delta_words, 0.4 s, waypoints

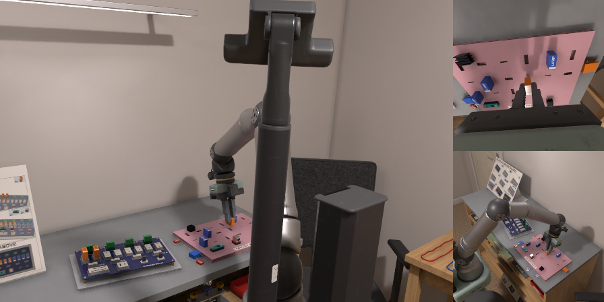R 39 571 1311, 18 96 -22, 79 0 62, 12. Base. Camera 625, 1 25 97, 100 -4 0

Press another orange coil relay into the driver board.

R left 45 up 75 near 30 cw 1 close 12 B500500500
